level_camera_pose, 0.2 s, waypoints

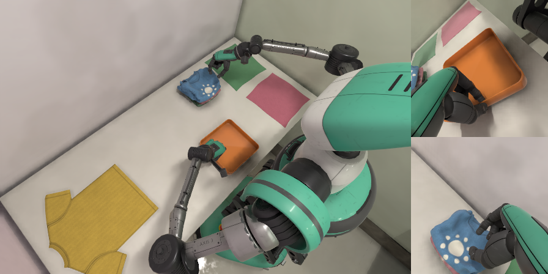R 127 837 768, -21 96 -18, -93 -14 33, 13, tips 15 27 124, 15 67 125, 6 43 74, -10 40 66, -22 39 59. L 136 956 397, 1 100 0, -68 0 -73, 0, tips 15 -41 124, 16 -53 125, 6 -46 63, -10 -43 56, -22 -42 51. Base. Camera 992, 9 88 46, 100 -10 0
R532709442479596482407486533013t500500500i500500500m500500500r500500500l500500500 L534739349501600500432500427000t500500500i500500500m500500500r500500500l500500500 B500500500

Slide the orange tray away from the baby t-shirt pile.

R532709442479596483407486533013i500499500 L529739345501600500433500426000t501488496i502513495m500501501
